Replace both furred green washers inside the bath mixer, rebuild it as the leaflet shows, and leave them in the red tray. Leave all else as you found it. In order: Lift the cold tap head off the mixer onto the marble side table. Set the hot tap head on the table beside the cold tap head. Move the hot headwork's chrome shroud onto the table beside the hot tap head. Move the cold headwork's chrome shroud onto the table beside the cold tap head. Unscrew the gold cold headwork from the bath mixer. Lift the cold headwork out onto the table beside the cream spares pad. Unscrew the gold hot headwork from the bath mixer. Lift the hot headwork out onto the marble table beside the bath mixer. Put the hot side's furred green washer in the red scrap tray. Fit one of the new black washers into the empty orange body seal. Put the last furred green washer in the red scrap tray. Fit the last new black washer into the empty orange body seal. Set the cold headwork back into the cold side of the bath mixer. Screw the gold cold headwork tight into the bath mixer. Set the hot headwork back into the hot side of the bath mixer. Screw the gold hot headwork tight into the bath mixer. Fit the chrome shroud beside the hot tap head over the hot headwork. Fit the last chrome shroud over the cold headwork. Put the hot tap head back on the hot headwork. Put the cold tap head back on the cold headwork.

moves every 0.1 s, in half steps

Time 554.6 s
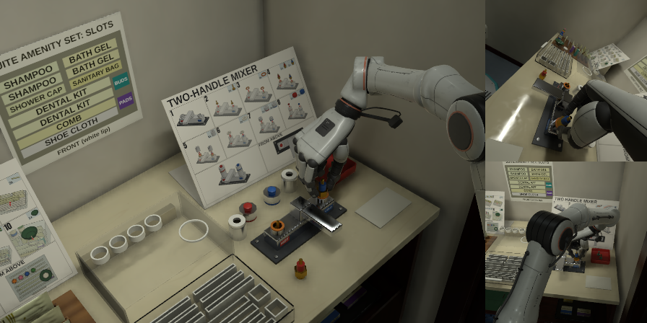C540 R535719486500600500412500452007t521546676i522587678m509561600r486557589l470557580e588622412

R502498500500568500500i508460481m500500496r500501496l500501497
R502498498502590500500t505543481i507459481m500500496r500501496l500501497
R502498498502596500500i508459481m500500496r500501496l500501497
R502498496504592500500m500500496r499501496l500501497
R502498496504582500500m500501496r499501497l500501497
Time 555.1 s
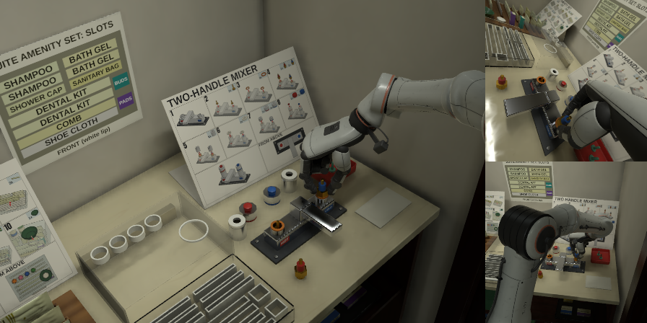C540 R536719486500600498404501527007t521547676i522587677m510561593r486559582l469559574e593610393

R500498496504564500500
R500498498504554500500t506543481m500502498r500502498
R500498498504550498500
R500498498502546498500
R500498498502536498500
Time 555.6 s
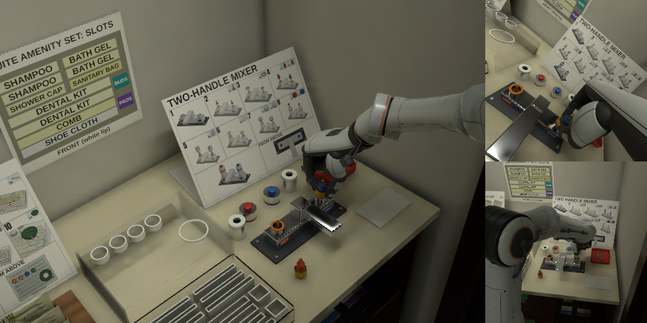C540 R536719486500600499433500574008t521547676i522587677m510564590r486560580l469559572e594606380

R500498498502532498500
R500498498502530498500
R500498498502530498500
R500498498502530500500
R500498498500530500500
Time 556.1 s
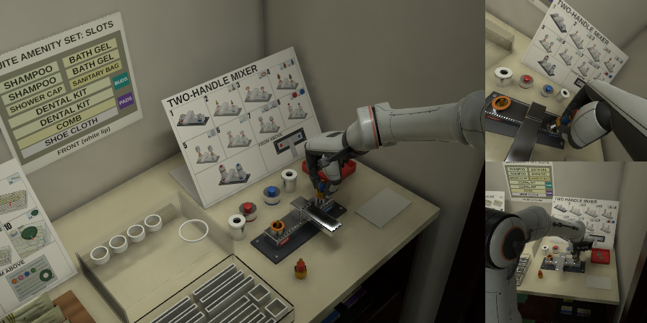C540 R536719485499600500454500589008t521547676i522587677m510564590r486560580l469559572e594605377

R500498498500530498500
R500498498500530498500
R500498498500532498500
R498498498500532498500
R498498498502532498500
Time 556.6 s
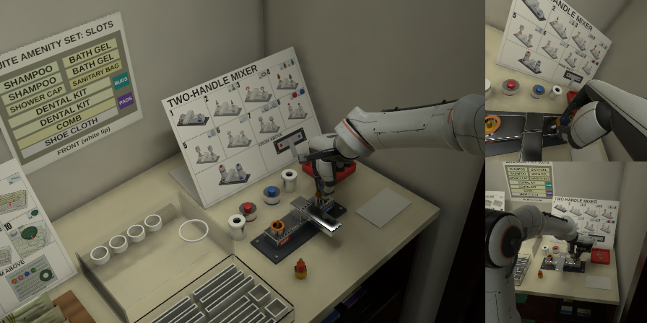C540 R536719485499600499482500598008t521547676i522587677m510564590r486560580l469559572e593605376

R500498498502532498500
R500498498500542498500
R498498498500562498500
R498498498500574498500
R498498500500572498500
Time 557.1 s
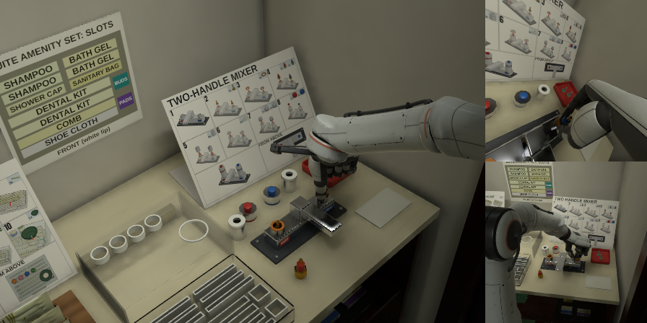C540 R535719485499600500536500593008t521547676i522587677m510564590r486560580l469559572e584608381

R498498500500560498500
R498498500500548498500
R500498500498538498500
R500498500498532498500
R500498500500532498500
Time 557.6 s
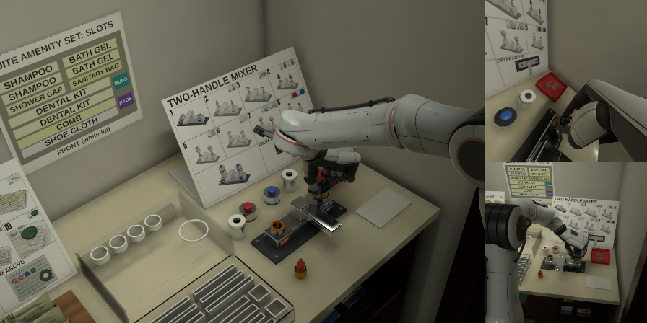C540 R535719485500600500568500573008t521547676i522587677m510564590r486560580l469559572e578611387

R500498500500532500500
R500498500500532500500
R500498500498534500500
R500498500498532500500
R500498500500534500500
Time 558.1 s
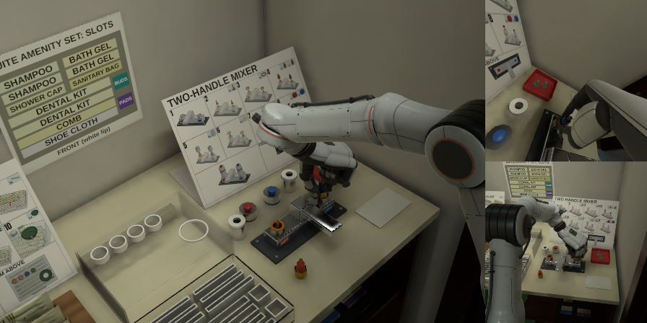C540 R535719485500600500587500550008t520547676i522587678m510564590r486560580l469559572e572615393

R500498500500534500500
R500498500498534500500
R502498498498534500500
R502498498500534500500
R502498498500532500500t512543482m500501499
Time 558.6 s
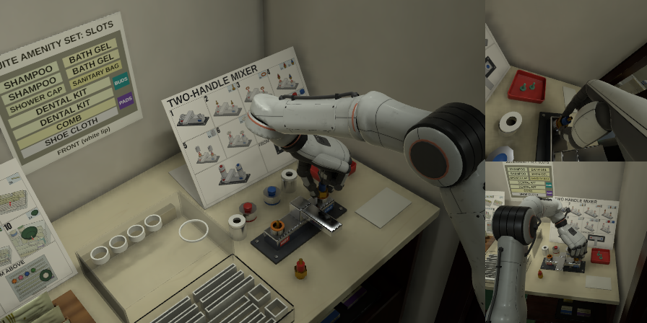C540 R535719486500600501598500521007t516547676i523587678m510564590r486560580l469559572e567621399

R502498496498534500500
R502498496498534500500
R500498496498534500500t515543481
R500498496498534500500
R500498496498534502500
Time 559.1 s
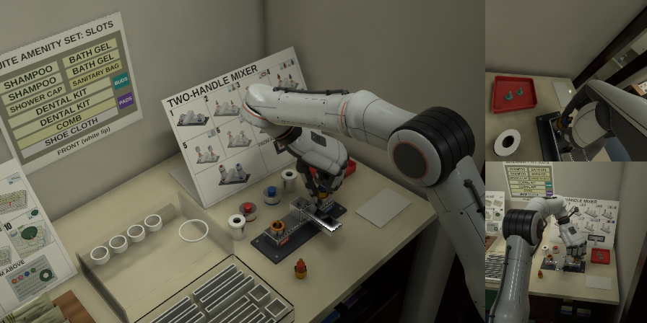C540 R535719486501600500600499491008t513547675i524587678m510565589r486560580l469559572e564627406

R500498494500534502500t519543481
R500496494498528500500
R500496494498520500500t522544481
R500498494498514502500
R500498494500514502500t525544481i506460481
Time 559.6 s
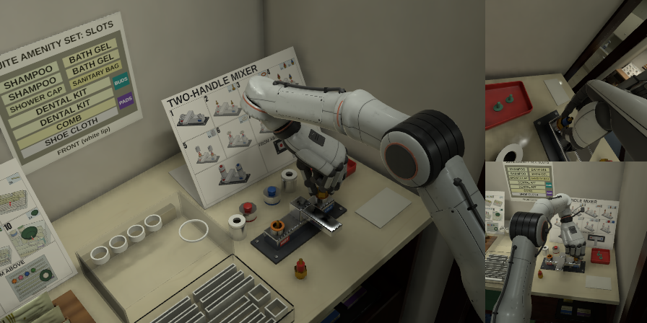C540 R535719486501600500596499472007t510547675i524587678m510565589r486560580l469559572e563631410

R498496494500516502500
R498496494498516502500
R500498498500500500500t527545480
R500498498
Rt529545480i507461482
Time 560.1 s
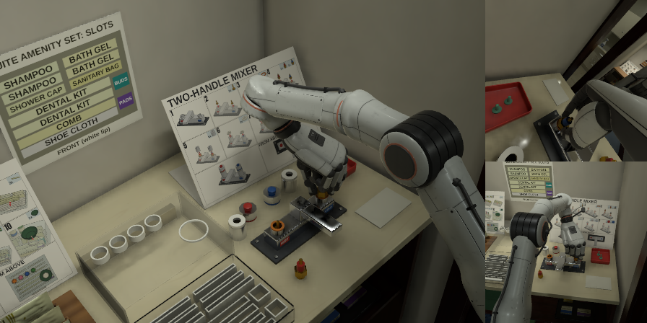C540 R536719486501600501595499470008t511547675i523587678m510565589r486560580l469559572e563631411

hold
hold
R502498498500500500500
hold
hold
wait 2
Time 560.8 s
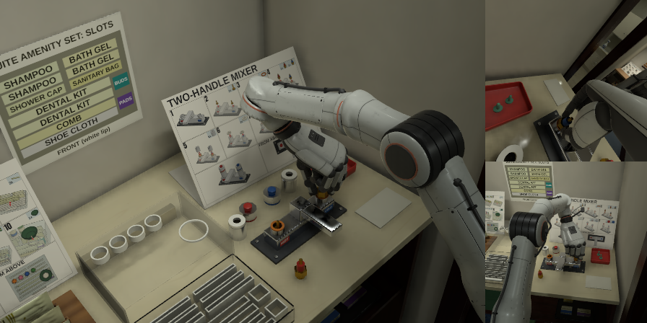C540 R536719486501600501596499472008t511547675i523587678m510565589r486560580l469559572e563631410

R502498498500496502500t518526492i503478492
R500498498500482502500t502502500i500498500
R500498498500474500500t500499500i500501500
R502498498500474500500t500499500i500501500
R502500498500486500500t500499499i500502499
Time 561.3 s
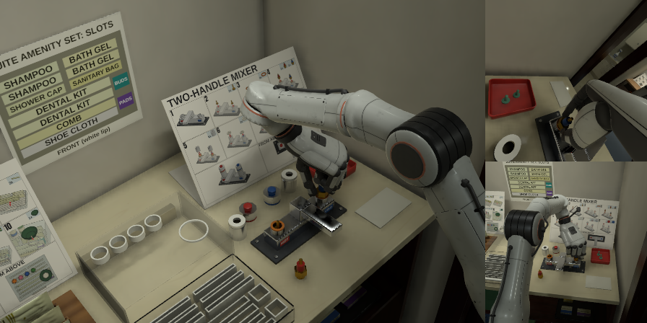C540 R535719486500600501599500490012t511544676i523589678m510565589r486560580l469559572e564627406

R502498498500496500500t500498500i500502500
Rt503491500i499509500m500500503r501498503l499499502
R502498498500496500500t507490501i499509501m500496506r501497509l500497507
R502498498500476500500t507494501i499505500m499499508r500500507l500499506
R502496496500452500500t506499501m499500509r499499504l501500503
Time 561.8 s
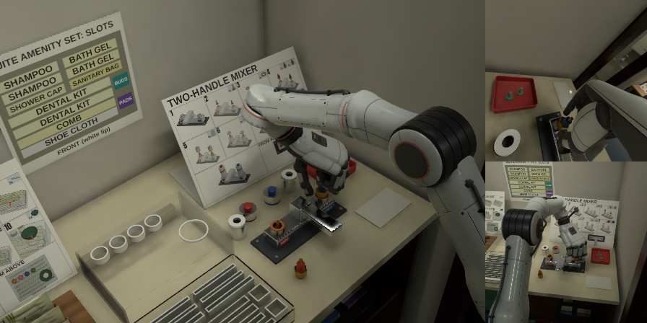C540 R535720486500600501600500499025t518534676i522598678m509562595r487558587l469557578e565625404

R502494496500428500500m500500505r499500503l502498504
R500492498502408502500m500500503l501498504
R500492498502404502500m500500503r500500503l501498504
R502492496502404502500r500500503l500500503
R502494498502404502500t501500500m500500503
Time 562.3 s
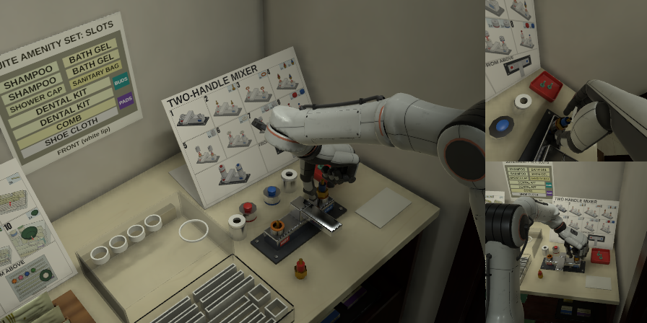C540 R535719486500600500569500572024t521535677i522598678m509562602r486558592l470555584e578611387

R502492498502404502500m500500503r500499502
R502490496502418502500r500499501
R502490498502434504500
R502492500502462504500
R502496500502486502500
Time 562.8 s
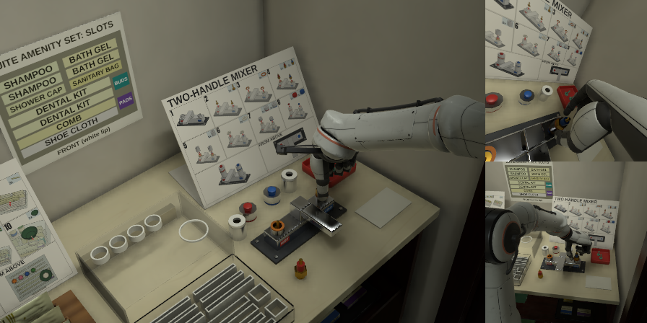C540 R535717485499600500509500600024t521535677i522598678m509562605r486557594l470555585e590606376

hold
R502498500
R502496500
R502478500
R502452498
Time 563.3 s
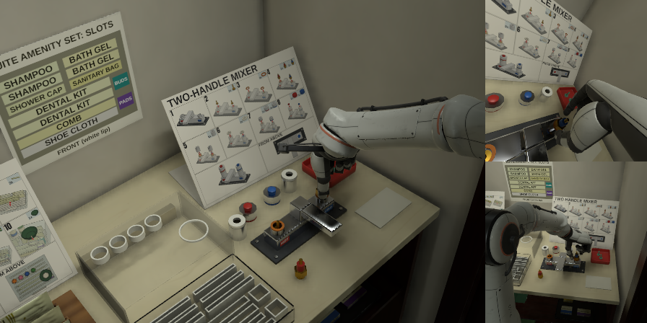C540 R535714485499600501508499600024t521535677i522598678m509562605r486557594l470555585e591605375

R497434488500494500500
R492428475498488500500
R487450457498478500500
R481478439500470500500
R479498431500466500500
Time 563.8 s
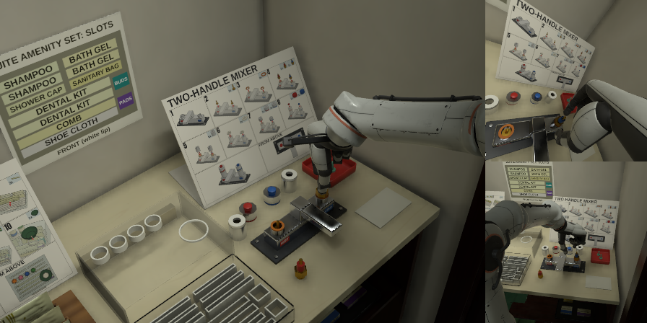C540 R531702473499600501486499599024t521535677i522598678m509562605r486557594l470555585e600603362

R479500431498466500500
R479500431498466500500
R479500429498466502500
R481500429496466502500
R479500429496466500500
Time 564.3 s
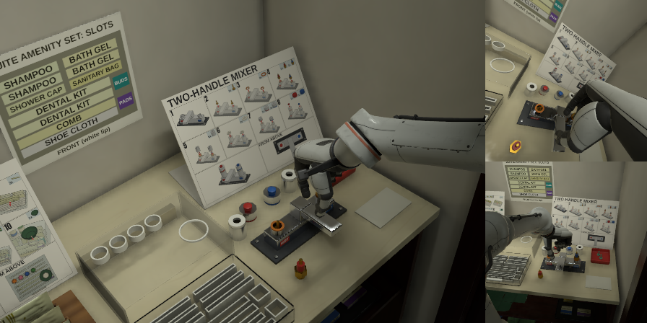C540 R526702456500600501459499591024t521535677i522598678m509562605r486557594l470555585e606603354

R479502429498466500500
R479508429496464500500
R481530437496468502500
R482558447496474502500
R489566467496484500500
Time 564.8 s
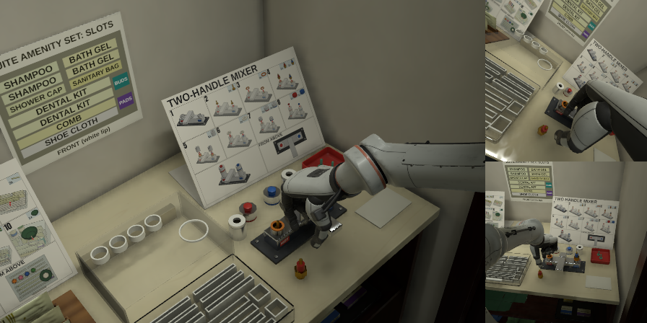C540 R521710439500600500435500576024t521535677i522598678m509562605r486557594l470555585e611604349

R497558486
R502536496498498502500
hold
hold
hold
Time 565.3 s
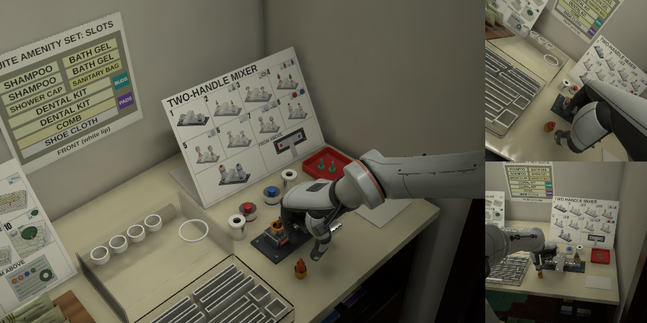C540 R520717438500600499434500575024t521535677i522598678m509562605r486557594l470555585e609604352

R493514490
R487528481
R489538485
R495540492
R500542498
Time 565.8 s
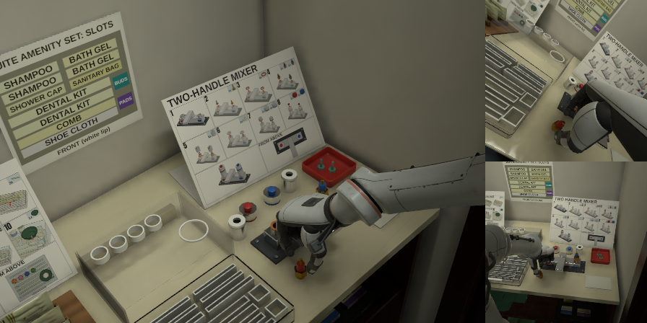C540 R518725436500600499434501575024t521535677i522598678m509562605r486557594l470555585e606603355

R502540498
R502538500
R500532500
R502518500
hold
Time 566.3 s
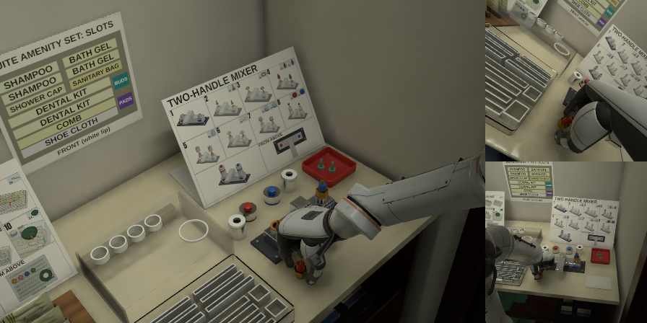C540 R518733435500600499434501575024t521535677i522598678m509562605r486557594l470555585e601603360

R502498500
hold
Rt500504500i500498500
Rt500506500i500496500
hold
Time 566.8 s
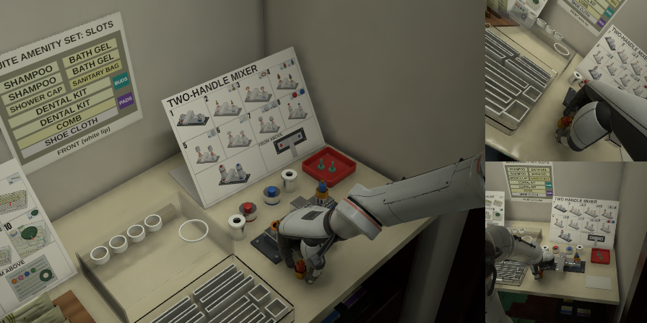C540 R518733435500600499434500575018t522539677i522596678m509562605r486557594l470555585e601603360

Rt500505500i500496500
Rt500505500i500496500
Rt500505500i500496500
Rt500501500i500496500
Rt500499500i500496500
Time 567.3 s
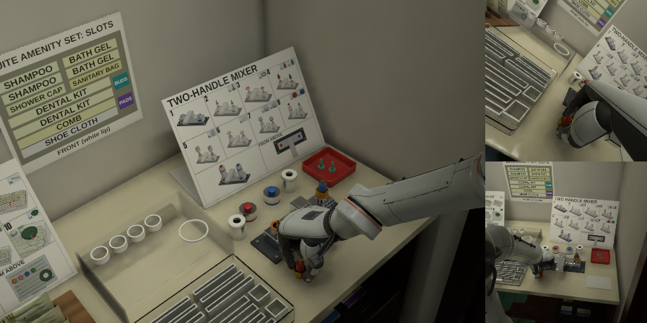C540 R518733435500600499434500575011t522544677i522591678m509562605r486557594l470555585e601603360

Rt500501500i499500500
Rt500509498i500494498m500500499r500500499l501500499
Rt501516496i502487496m500500495r500500496l501501496
Rt502520493i503481494r500500496
Rt502519494m500500495r500500496l501501496
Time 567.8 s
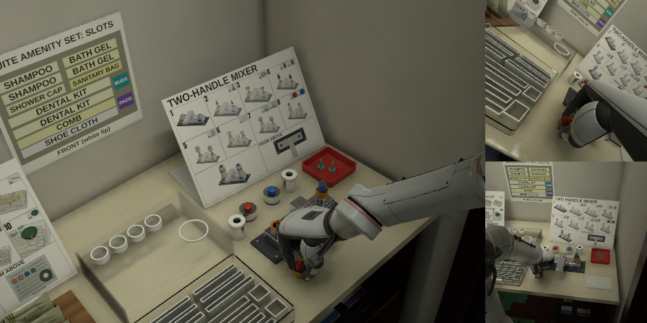C540 R518733435500600499434500575007t521547676i522589678m509562600r486557590l470556581e601603360

Rt502519494i503481494m500500496r500500496l501501496
Rm500500496r500501496
Rm500500496r500501496l500501497
Rm500500496r500501496l500501497
Rm500500496r500501496l500501497
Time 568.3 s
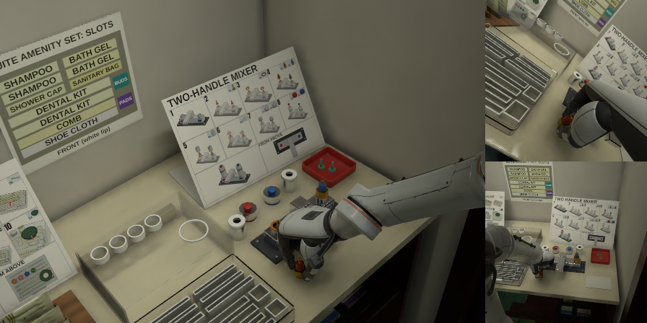C540 R518733435500600499434500575007t521547676i522589678m510562593r486558582l470558575e601603360

Rm500500496r499501497l500501497
hold
R500498502m500502498r499502498
hold
hold
hold
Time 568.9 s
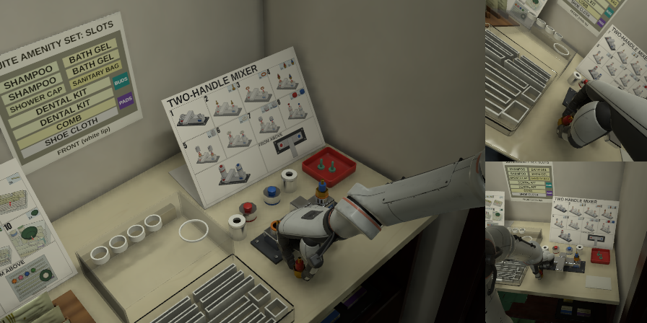C540 R518733436500600499434500575008t521547676i522589678m510564589r485560580l469559573e601603360

R502470500
R502438500
R500410502
R498400504500496500500
R495418512500484500500
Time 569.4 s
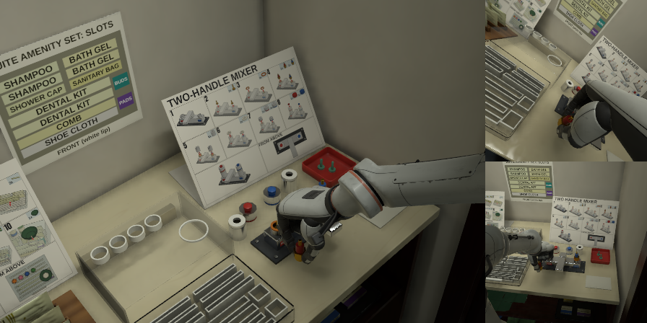C540 R518716436499600500433499574008t521547676i522589678m510564589r485560580l469559573e610604352

R491444519498476498500
R490468525498472498500
R488484527498468500500
R488494529498466502500
R488498531498464502500
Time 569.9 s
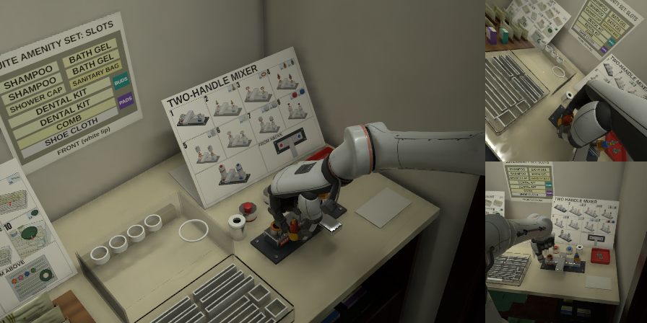C540 R515708442501600499415501553008t521547676i522589678m510564589r485560580l469559573e605603356

R488498533500464502500
R488500531500464502500t504518494r500501499l500500499
R488500531500464502500
R488498531498464502500
R488498531498464502500
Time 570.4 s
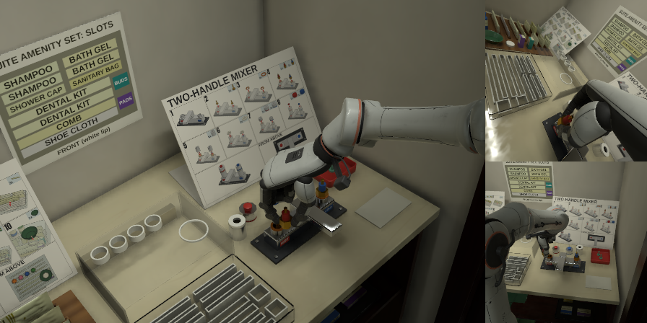C540 R511708451500600499402500521008t522548676i522589678m510564589r486561579l469559572e596604369

R488500531500462500500
R490500529500464500500
R490498531498464502500
R490504529498468502500
R492516521500476500500
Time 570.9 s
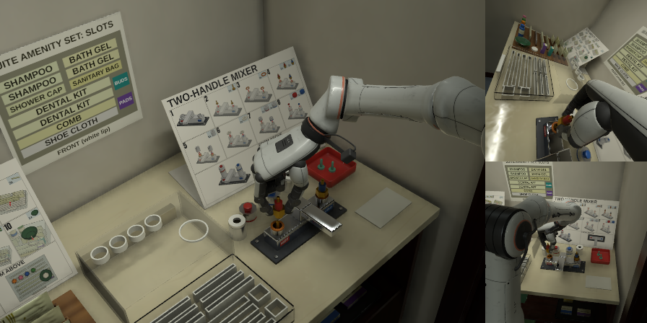C540 R508708459500600499401500486008t522548676i522589678m510564589r486561579l469559572e588608385

R497522510500486500500
hold
hold
R502496498
hold
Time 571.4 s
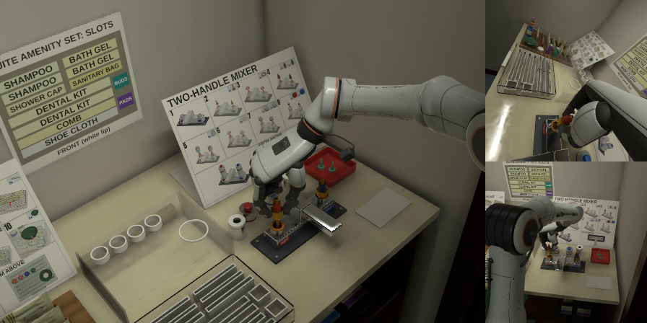C540 R507712461500600499402500480008t522548676i522589678m510564589r486561579l469559572e586610389

hold
hold
hold
R502498498t502518495
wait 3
R502500498
